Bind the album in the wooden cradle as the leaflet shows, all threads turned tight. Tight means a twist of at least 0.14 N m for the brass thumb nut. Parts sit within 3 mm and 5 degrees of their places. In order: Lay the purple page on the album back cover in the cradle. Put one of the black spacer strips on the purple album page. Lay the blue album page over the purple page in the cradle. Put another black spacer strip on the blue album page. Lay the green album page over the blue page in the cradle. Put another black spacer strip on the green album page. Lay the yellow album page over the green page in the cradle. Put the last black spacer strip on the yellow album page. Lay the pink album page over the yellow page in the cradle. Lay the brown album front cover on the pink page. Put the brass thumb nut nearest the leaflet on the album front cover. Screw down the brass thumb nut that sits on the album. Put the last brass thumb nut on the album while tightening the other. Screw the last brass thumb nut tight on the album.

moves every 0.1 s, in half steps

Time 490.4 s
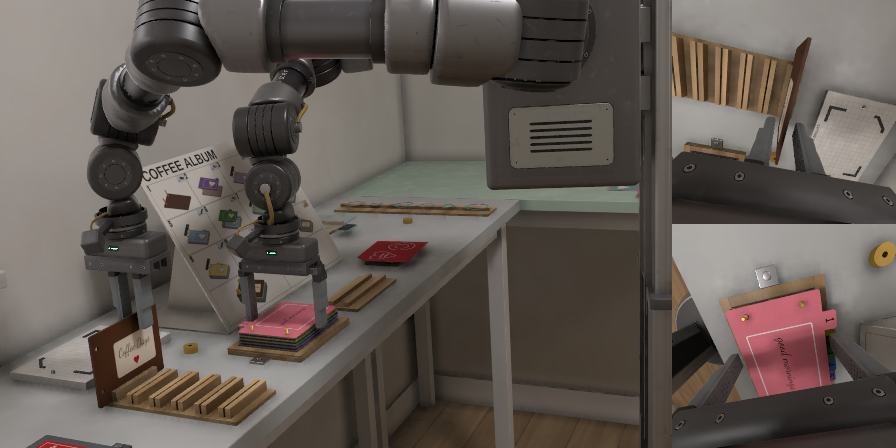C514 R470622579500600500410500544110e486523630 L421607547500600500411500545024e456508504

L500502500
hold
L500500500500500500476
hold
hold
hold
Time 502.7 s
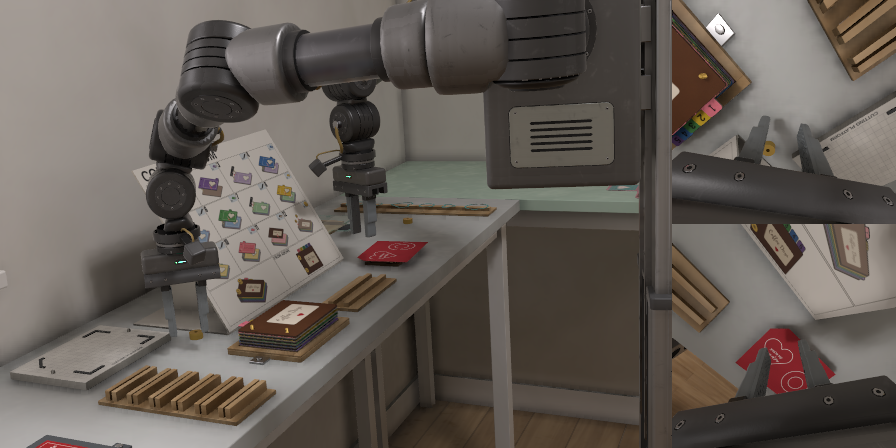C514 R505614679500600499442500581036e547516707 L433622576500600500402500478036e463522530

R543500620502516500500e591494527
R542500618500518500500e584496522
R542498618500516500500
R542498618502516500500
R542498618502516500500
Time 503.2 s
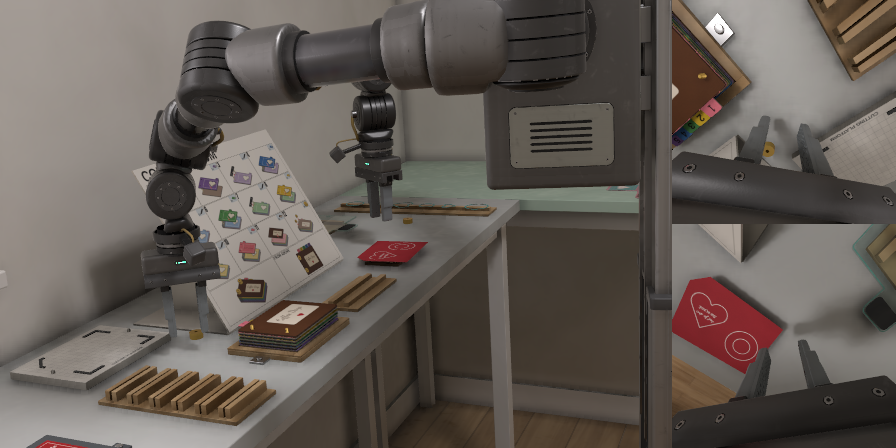C514 R515614708500600500454500589036e567516712 L433622576500600500402500478036e463523530

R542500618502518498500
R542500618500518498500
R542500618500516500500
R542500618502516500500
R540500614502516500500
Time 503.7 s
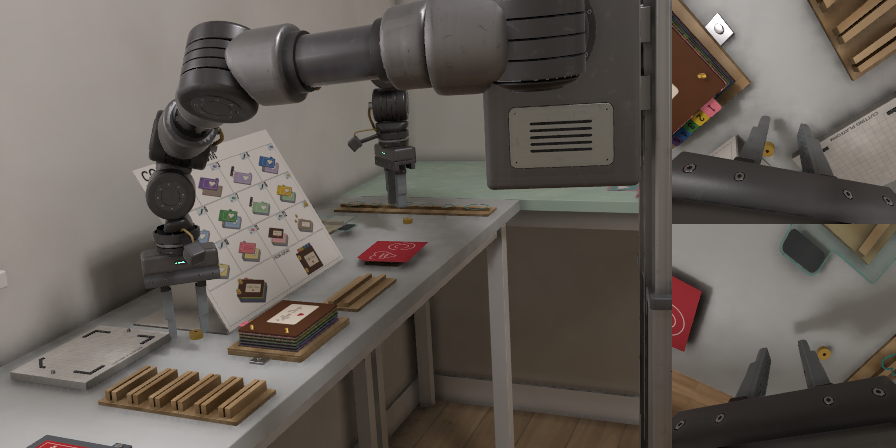C514 R526614736500600499467501594036e575517713 L433622576500600500402500478036e463523530

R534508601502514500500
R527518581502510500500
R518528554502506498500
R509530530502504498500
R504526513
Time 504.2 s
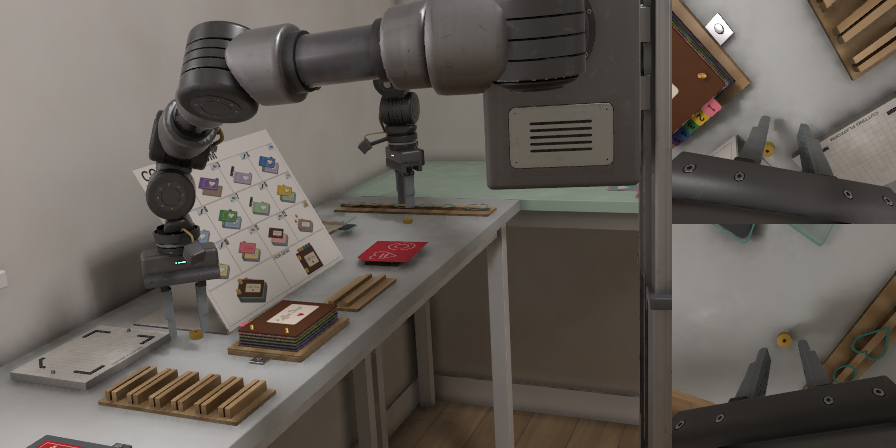C514 R531620752500600500474500596036e569521712 L433622576500600500402500478036e463523530

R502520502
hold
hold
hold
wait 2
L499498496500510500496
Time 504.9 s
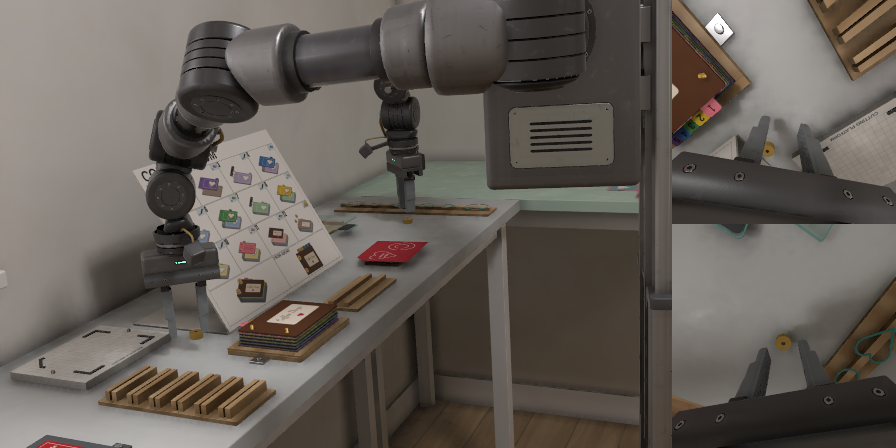C514 R531622752500600500474500596036e568522712 L433622576500600500402500478036e463523530

L499498494498522502500
L496496489496540501500
L496494485494558501500e500494502
L493492479491576503500e497494495
L491492478491588503500e495494493
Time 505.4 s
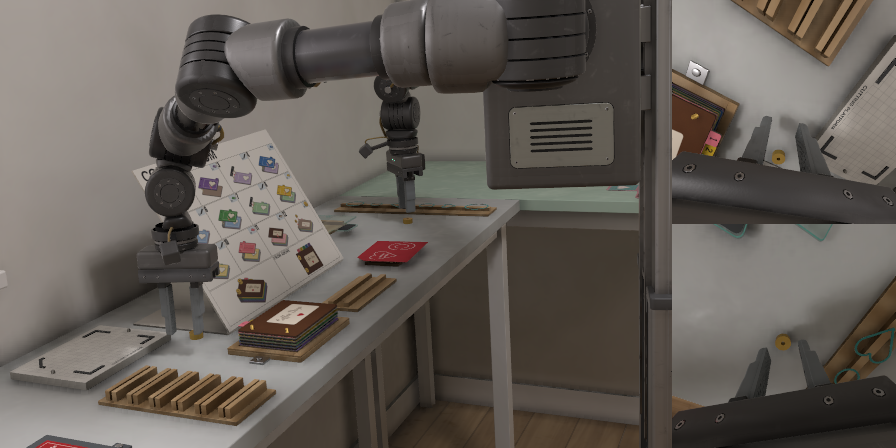C514 R531622752500600500474500596036e568522712 L432620573497600496403499523032e462521530

L489492478491594503500e498490488
L489490480491596505500e492484489
L492492487493596507500e491484482
Re500502502 L491494492494596511500e493482481
L492496499496594513500
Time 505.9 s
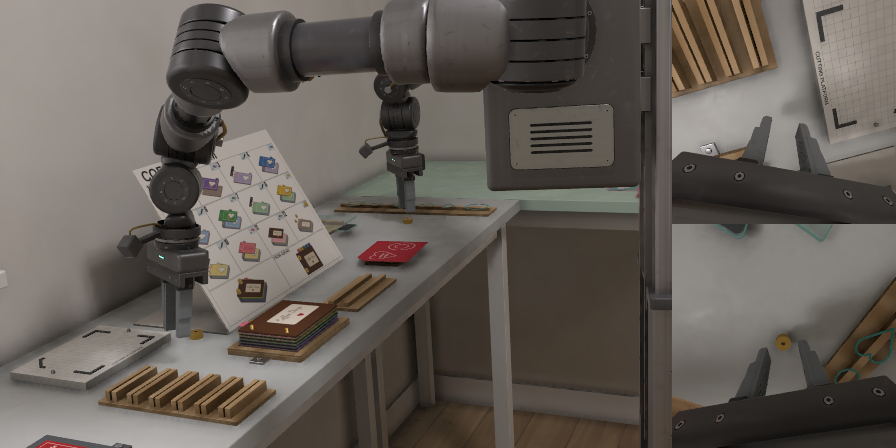C514 R531622752500600500474500596036e568522712 L430619569487599495449498586032e461518526

L493494505498594514500e488480472
L495496507498594514500
L495498507498594514500e486498459
L494498509499596516500e484510449
L494498511502594514500e482518436
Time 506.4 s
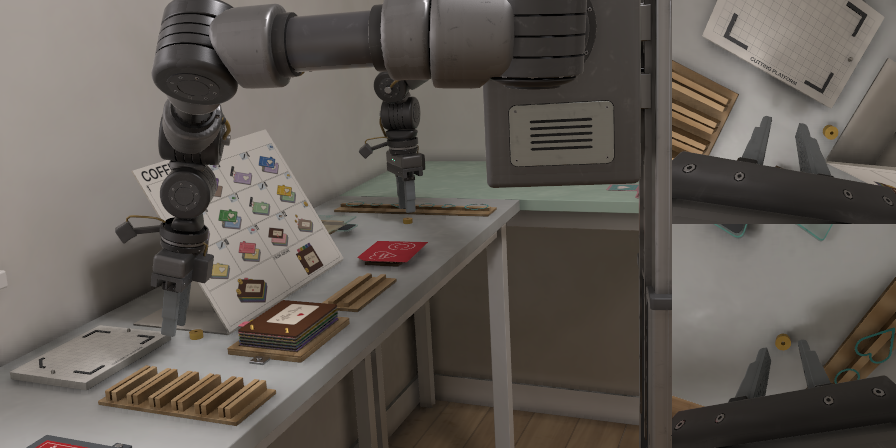C514 R531622752500600500474500596036e568522712 L428618572476597509527498596032e458515518

L495498515506594515500e484510437
L497498518510594514500e487506441
L498496524516594513500e488512435
L500500526520592513500
L502502527522592512500
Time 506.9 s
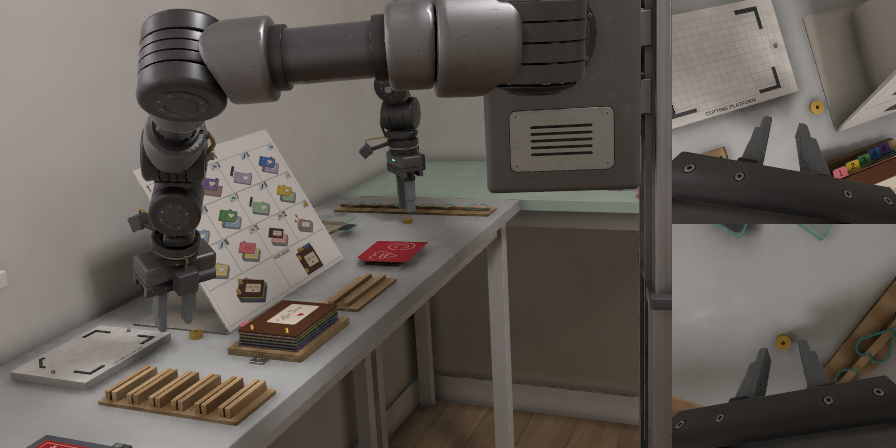C514 R531622752500600500474500596036e569523712 L428618577483591537587497549032e455518503

L504500527523592510500
L508502528521588507500e501532482
L511504532521584506500
L515508535522578504500
L517510535520572499500
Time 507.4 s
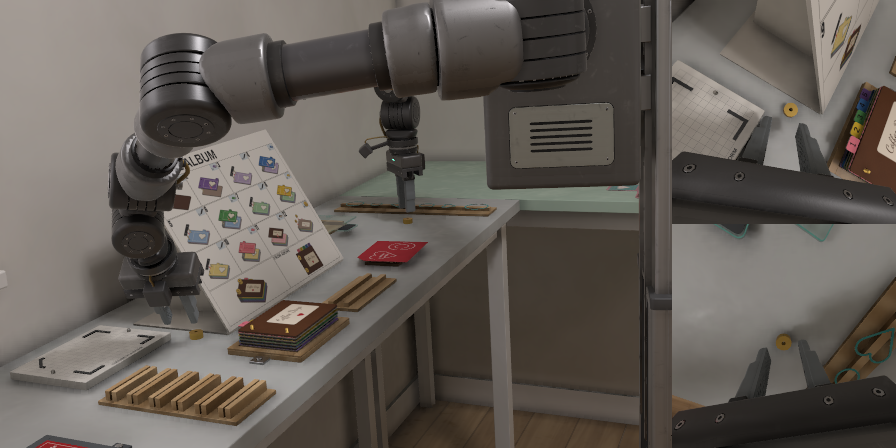C514 R531621752500600500474500596036e568522712 L430619584512582555598499481032e455525502

L517510533517562497500
L515508531515552496500
L513508522511536498500
L508506513506524499500
L505502507
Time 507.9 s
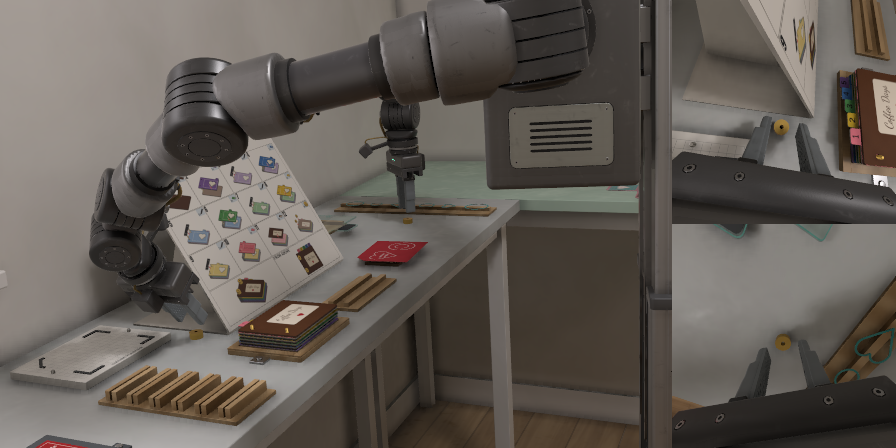C514 R531622752500600500474500596036e568522712 L433621590533577555585500448032e458533515

hold
hold
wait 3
L498500498
hold
hold
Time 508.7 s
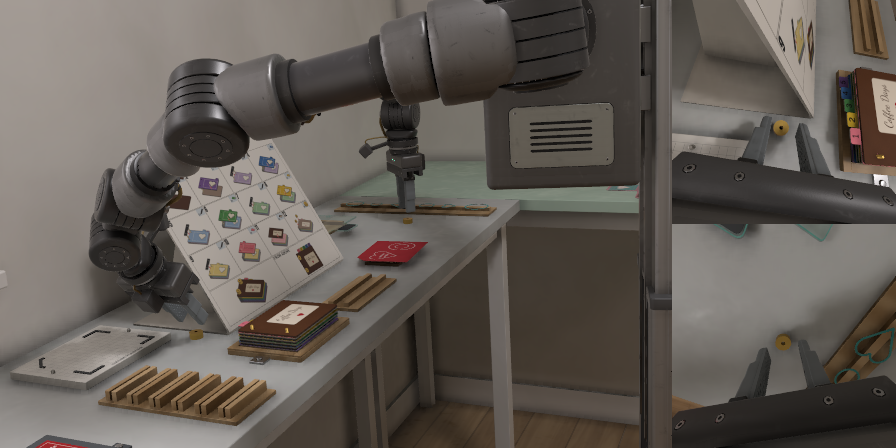C514 R531622752500600500474500596036e568522712 L433621590533577555585500448032e459533515

hold
R500502500 L502504500
R500506500 L502508502
R500510498 L503514505
R500516498 L503520507
R500520498 L505524509
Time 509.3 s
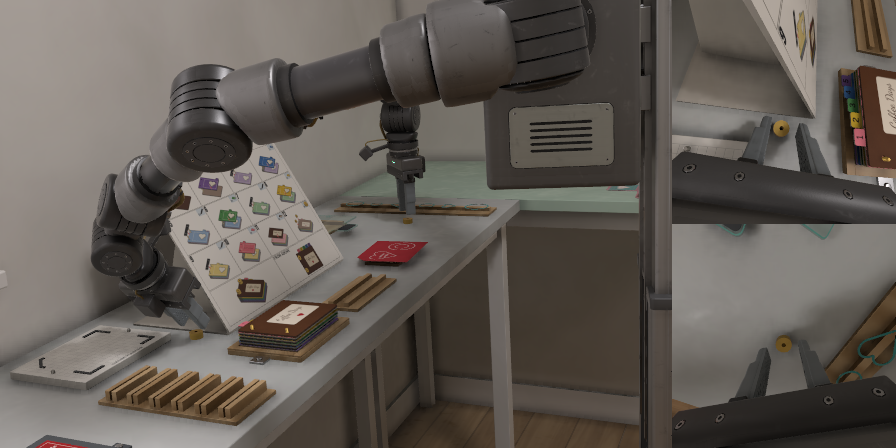C514 R531623752500600500474500596036e568523712 L433623591533577555585500448032e460535517

R500522500 L505524509
R500520500 L503518507
R498518498 L502512502500500500486
R500512498
R500508500 L502502500
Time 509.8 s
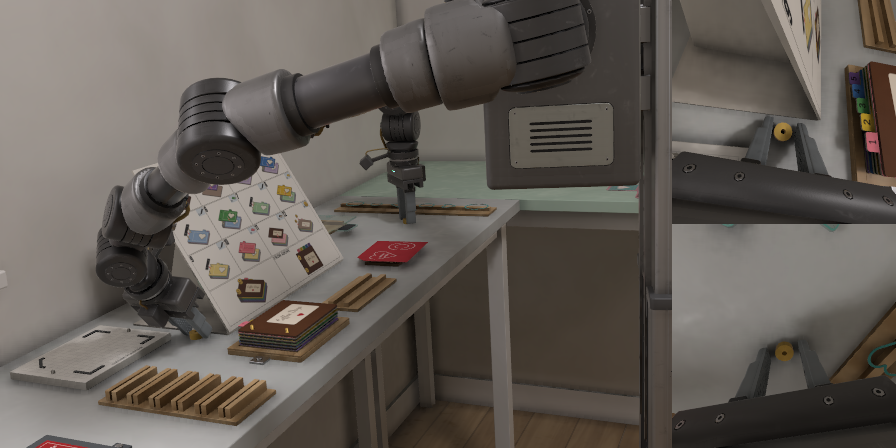C514 R531628751500600500474500596036e566526712 L434627592533577555585500448022e461539519

hold
hold
R500500498
R500500498500500500482
hold
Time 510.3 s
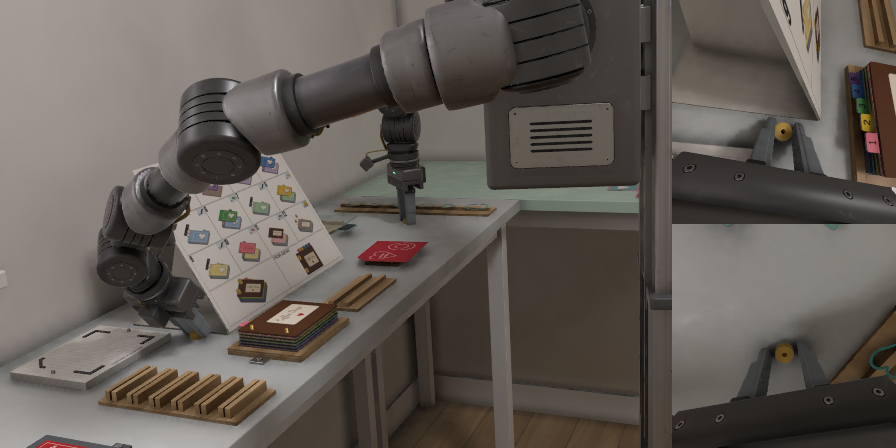C514 R531629751500600500474500596026e566526712 L434627592533577555585500448021e461539519

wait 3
R500498500500500500497
R500498500500500500497
R500500500500500500497
R500500500500500500497
R500498500500500500497
R500490500 L499492496
R500480498500500500497 L499482494
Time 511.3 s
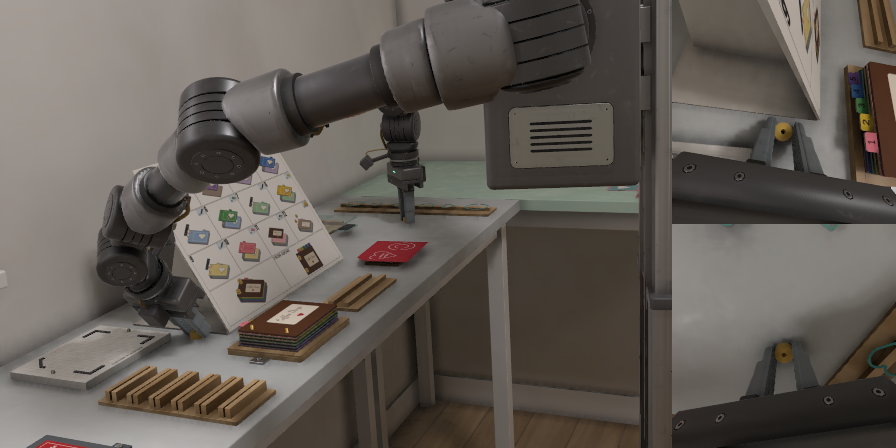C514 R531628752500600500474500596021e566526712 L434627592533577555585500448021e461539519

R501462496500500500497 L498464488500498500500
R497448491500496502497 L503452482500496500500
R492442476500488500497 L512450474500488500500e477452431
R487444455500478500497 L526454468500480498500e478454411
R479458428500464500497 L538466464500472498500
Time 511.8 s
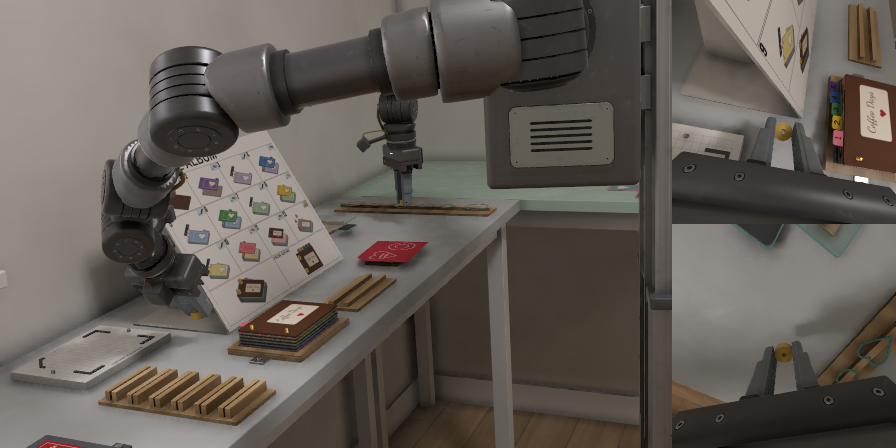C514 R529616746500600500464500593021e572520713 L437616587528577558590500457021e456529506

R475470407500454500497 L549476461500466500500
R469482394500446500497 L557482463500462500500
R466484387498444500497 L559484461500460500500
R466488383498442500497 L559486461500458498500
R466488383498442500497e480486499 L559488463502460498500e504504450
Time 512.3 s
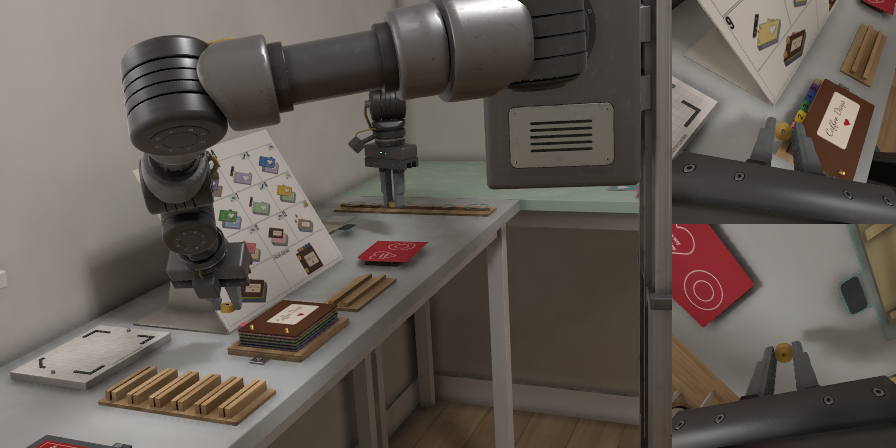C514 R521612719500600500426499568021e577517713 L450612577507577563599500489021e455525483

R468488385500442500497 L550496468502466500500e508512449
R466486383500442500497 L539504472500472500500
R466488385500442500497 L526514480500482500500
R464486385498442500497 L514518490500490500500
R464488385498442500497e425486486 L505518497
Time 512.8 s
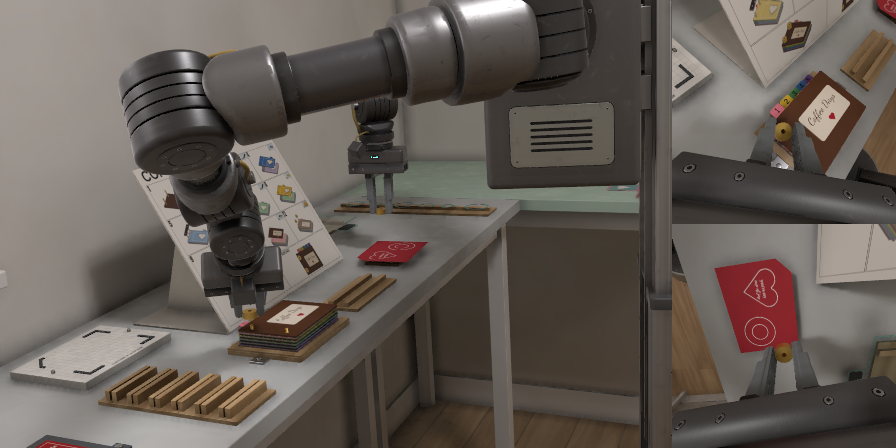C514 R513608691499600501403499525021e566515712 L458614572496577564600500507021e457528474

R466488383498442498497e414480482 L502514500
R469488381500442500497e407480475
R473486382498442500497
R479488381498442500497
R482488384498442500497
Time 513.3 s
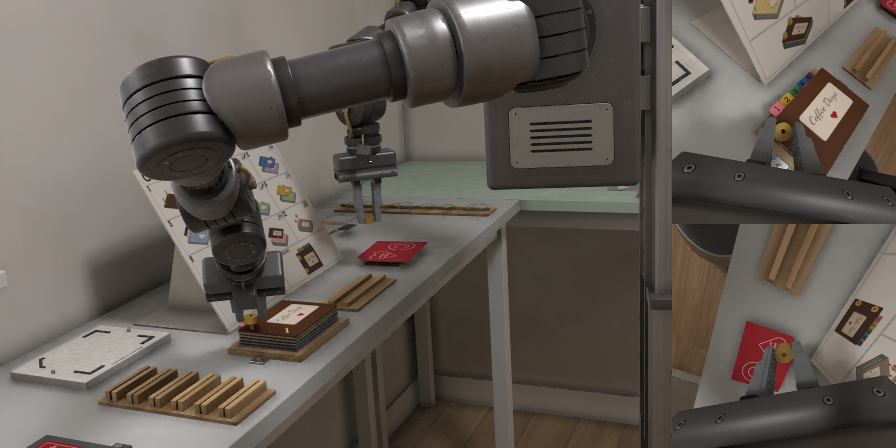C514 R506605663500600500403500476021e544511706 L458615572496577564600500507021e457529474

R487488382500442500497
R489488381500442500497e395486438
R489486379500442500497e391486424
R489488381500444500497e396488418
R491488391498448500497e409490414
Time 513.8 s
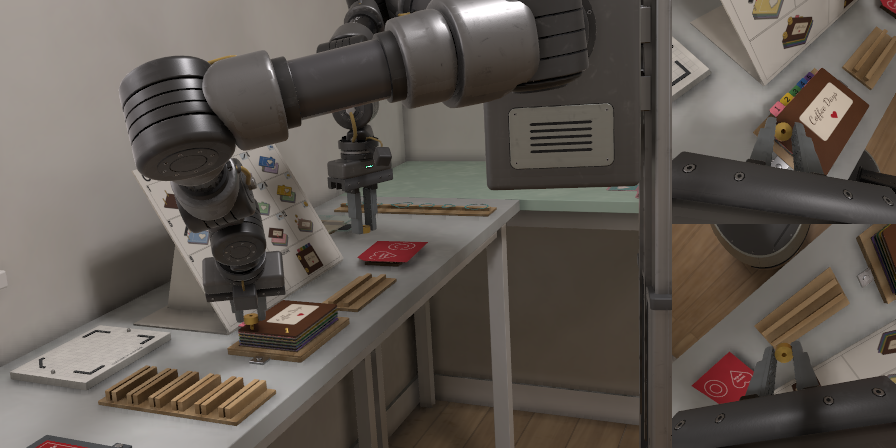C514 R504603634499600501426500433021e518508689 L458616572496577564600500507021e457529474

R493490408498456500497
R495494432498468500497
R497496455500478500497
R498496477500488500497 L500500500
R499498492500496500497
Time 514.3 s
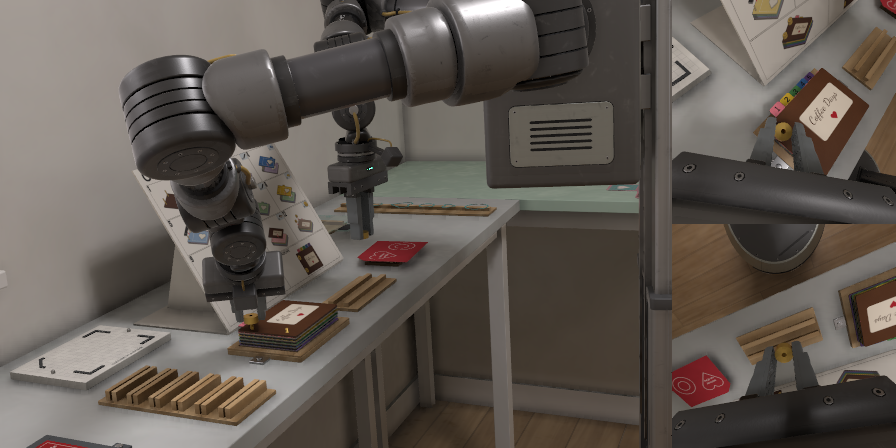C514 R503601621500600500442500418021e505507676 L458616572496577564600500507021e457529474

R500500500498500500497
R502500502498502500497
R500500502500500500497
R500500500500500500497
R500500500500500500497 L500502500
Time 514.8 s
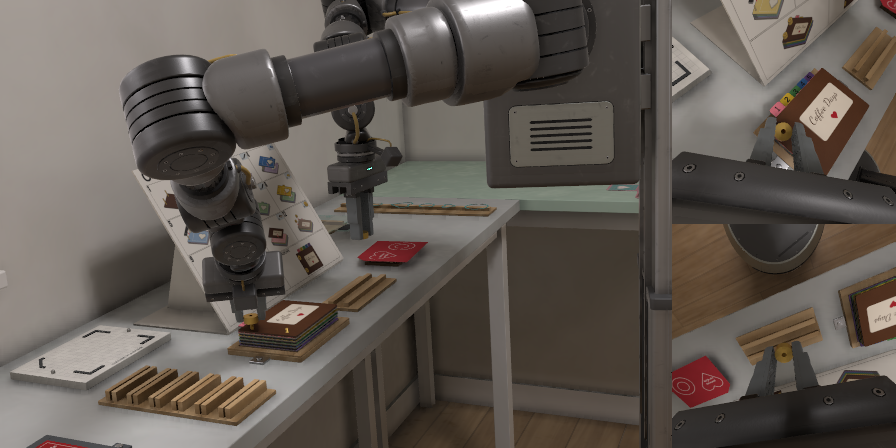C514 R503601621500600500442500419021e506507676 L458616572496577564600500507021e457529474

R500500500500500500497 L500504500
R500500500500500500497 L502506502
R500500500500500500497 L502506502
R500498500500500500497 L502508500
R500498500500500500497 L500508500
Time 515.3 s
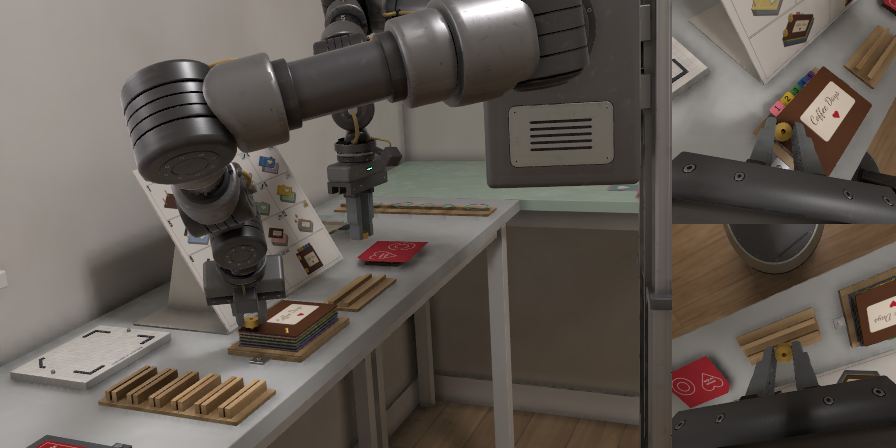C514 R502601621500600500442500419021e506507676 L458617573496577564600500507021e457530475

R500500500500500500497
R502500500500500500497 L500502500
R502500500500500500497
R500500500500500500497
R500500500500500500497
R500500500500500500497
R500500500500500500497 L500502500500500500513
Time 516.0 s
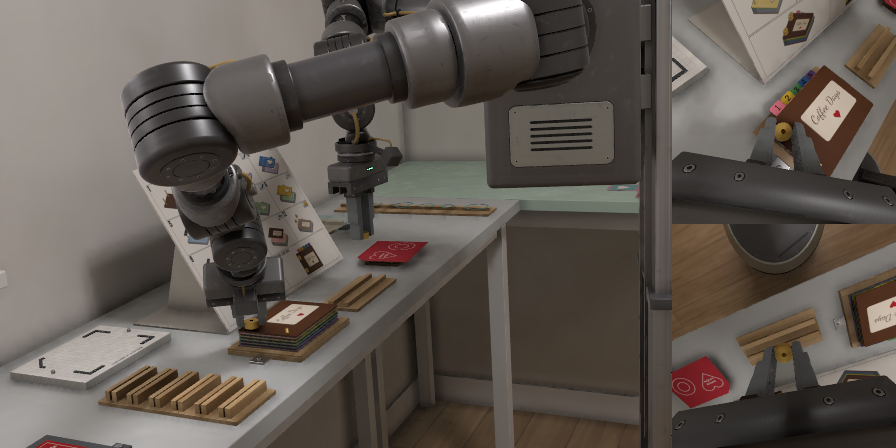C514 R503601621500600500442500419021e506507676 L458618573496577564600500507021e457531475

R500500500500500500497
R500500500500500500497
R500498500500500500497
R500498500500500500497
R500498500500500500497 L502500500496498499500
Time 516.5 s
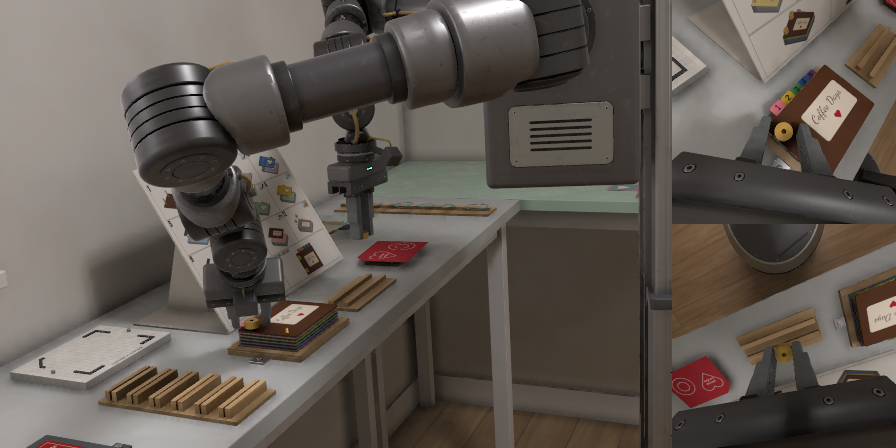C514 R503601621500600500442500419021e506507676 L458618573496577564600500507034e457531475

R500500500500500500497 L502500500490500498500
R500500500500500500497 L502500500482500499500
R500500500500500500497 L500500500474500498500
R500500500500500500497 L500502500466500498500
R500500500500500500497 L500502498462500498500
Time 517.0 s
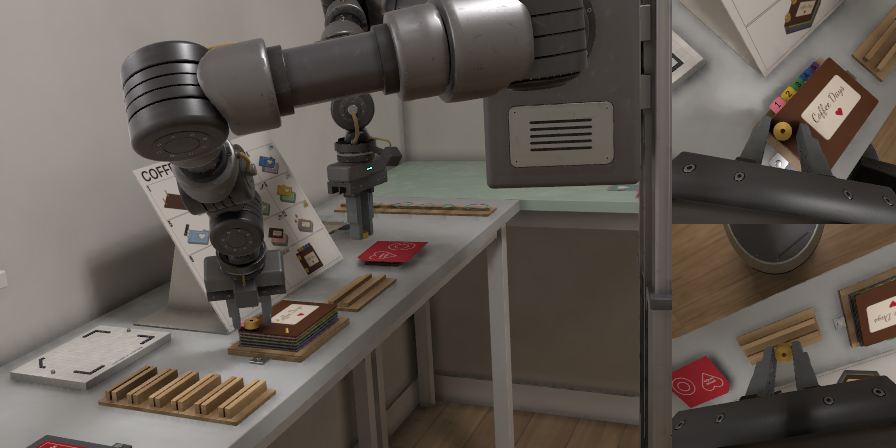C514 R502601621500600500442500419021e506507676 L458618572497586551600500507034e455525484

R500500500500500500497 L500502498458500497500
R502500500500500500497 L499502496458500497500
R502500500500500500497 L501502496458500497500
R500500500500500500497 L501504496458500497500
R500500500500500500497 L500502498462500498500e518474598
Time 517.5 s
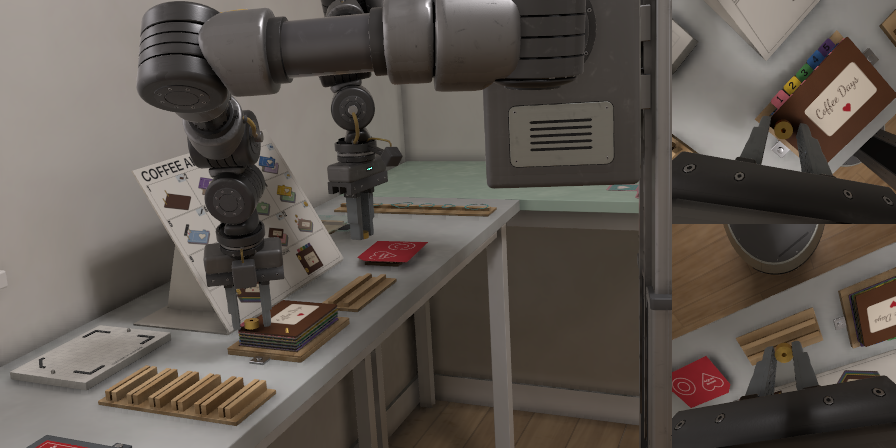C514 R503601621500600500442500419021e506507676 L458619572499598519600500507034e456516508

R500500500500500500497 L500500498468500499500
R500498500500500500497 L500500498476500498500
R500498498500500500497 L502500498484500499500
R500500498500500500497
R500500498500500500497 L500500498
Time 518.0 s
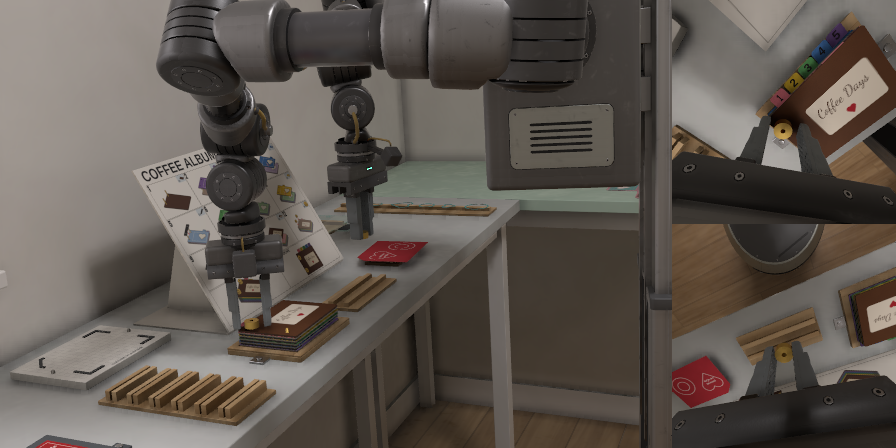C514 R503601621500600500442500419021e506507676 L458619571500600500600500507034e459513522

R500500500500500500497
R500500500500500500497
R500500500500500500497
R500500500500500500497 L500500500500476500500
R500498500500500500497 L500500500500432500500
R500498500500500500497 L500502500500396500500
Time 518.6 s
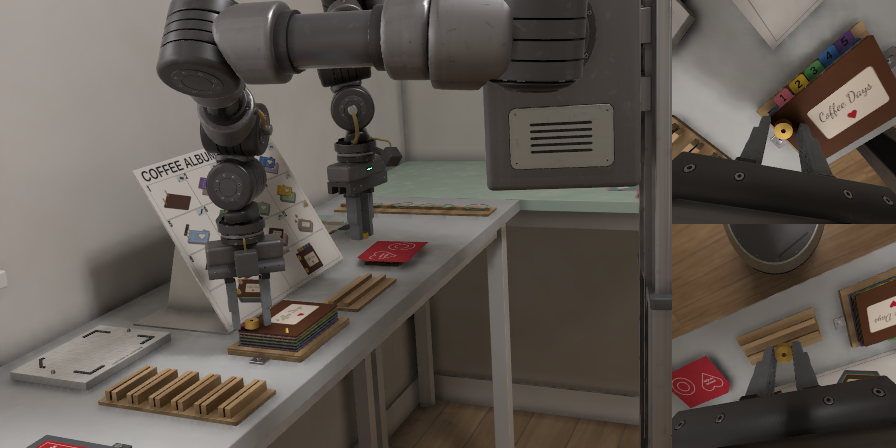C514 R502601621500600500442500419021e506507676 L458619571500600500597500525034e459514521

R500498500500500500497 L500500500500382500500
R502500500500500500497 L500500500500378500500
R502500500500500500497 L500500500500378500500e497524491
R500500500500500500497 L500500500500378500500
R500500500500500500497 L502500500500378500500
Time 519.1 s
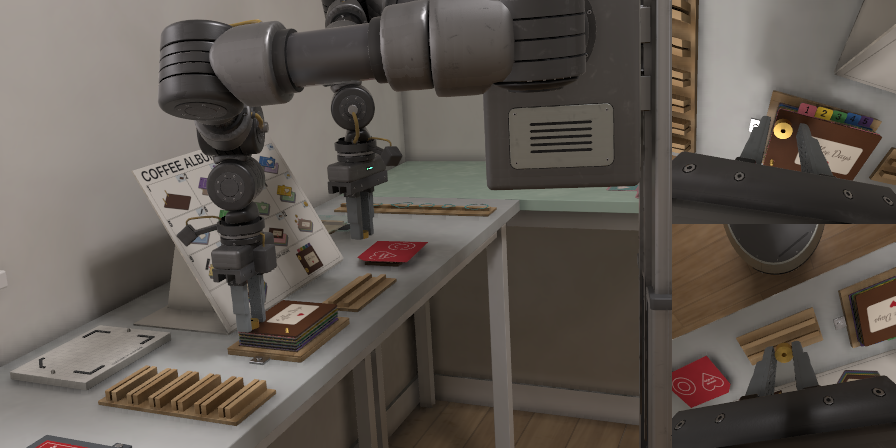C514 R503601622500600500442500419021e506507676 L458619571500600500531500595034e458521518

R500500498500500500497 L500500500500378500500
R500500498500500500497 L500500498500378500500e499522492
R500500500500500500497 L500500498500378500500e500508500
R500500500500500500497 L502500500500380500500e500500500
R502500500500500500497 L500500500500378500500e500500500
